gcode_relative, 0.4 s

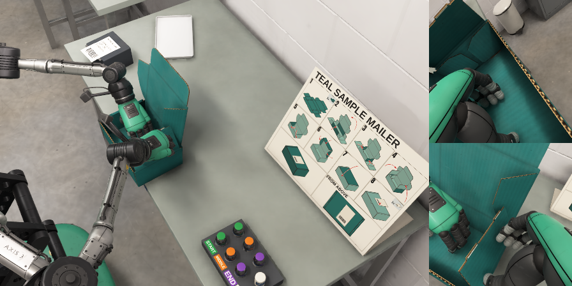R 461 -113 948, -7 37 -93, 98 19 0, 51, tips 15 13 124, 21 79 125, 4 81 125, -12 81 121, -27 83 109. L 466 25 837, 0 0 -100, -1 100 0, 53, tips 17 -10 124, 20 -79 124, 4 -78 124, -12 -81 122, -27 -83 109. Base. Camera 244 -849 1947, 30 53 -79, 86 -51 -1

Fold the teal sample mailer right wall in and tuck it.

T1 G91 G1 X-1.2 Y15.3 Z-11.6 A-7.6 B-4.1 C13.0 S52.0
T1 M100 (index) 1.5 0.8 -0.3
T2 G91 G1 X0.0 Y0.0 Z0.0 A0.0 B0.0 C0.0 S38.0
T2 M100 (thumb) 0.5 -2.2 -0.2
T2 M100 (index) -0.4 0.9 0.3
M100 (base) -0.1 0.1 0.1
